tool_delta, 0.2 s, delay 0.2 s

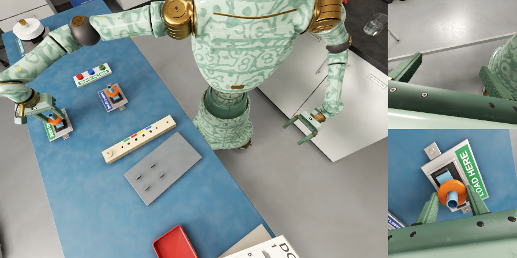R -586 673 392, 1 100 0, -95 1 -30, 51. L 470 903 411, -74 53 -41, -27 32 91, 110. Base. Camera 1570, -3 90 44, 100 3 0

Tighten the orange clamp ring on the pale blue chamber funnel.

R501500500500500533494 B500500500
